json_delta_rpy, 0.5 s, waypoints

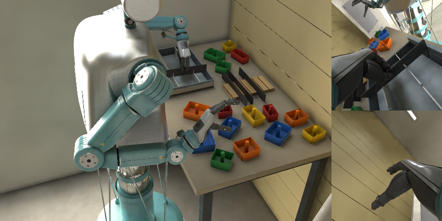R 307 -269 292, 99 0 -10, 10 0 99, 96, tips 15 -12 123, 21 106 124, 4 106 125. L 368 363 86, -5 -5 -100, 2 100 -6, 0, tips 15 -39 124, 22 -53 125, 4 -53 125. Base. Camera -184 -1142 1107, 23 75 -62, 95 -31 -3

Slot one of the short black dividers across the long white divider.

{"right": {"position": {"x": 0.2, "y": -0.2, "z": -0.1}, "thumb": {"thumb_x": -0.1, "thumb_y": 0.1, "thumb_z": 0.0}, "index": {"index_x": 0.0, "index_y": -0.1, "index_z": 0.0}, "middle": {"middle_x": 0.0, "middle_y": -0.1, "middle_z": 0.0}}, "left": {"position": {"x": -1.6, "y": 0.0, "z": -6.8}, "rotation": {"roll": 0.2, "pitch": -3.0, "yaw": -0.1}, "thumb": {"thumb_x": 0.2, "thumb_y": -7.2, "thumb_z": -2.2}, "index": {"index_x": -0.5, "index_y": 4.3, "index_z": -1.7}, "middle": {"middle_x": 0.3, "middle_y": 2.8, "middle_z": -1.1}}, "base": {"forward": 0.1, "left": 0.0, "turn_left": 0.0}}
